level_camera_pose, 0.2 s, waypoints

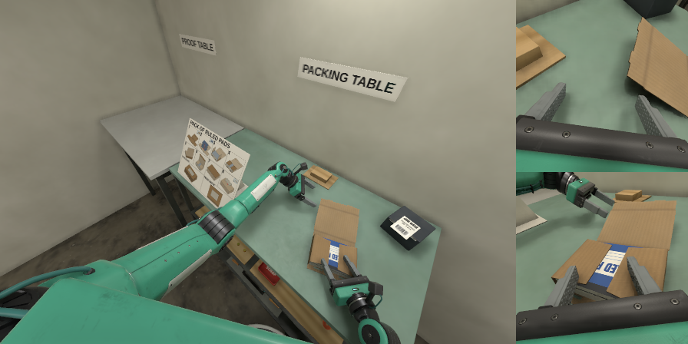R 262 649 240, -13 27 95, 99 0 14, 70. L 252 662 538, 80 58 -14, -16 -2 -99, 100. Base. Camera 1592, 0 69 72, 100 0 0
R565662310487527595599500514070 L563665384580558486484498401100 B500500500

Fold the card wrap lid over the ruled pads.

R565664310486530595599500514070 L566668384580558486483499401100
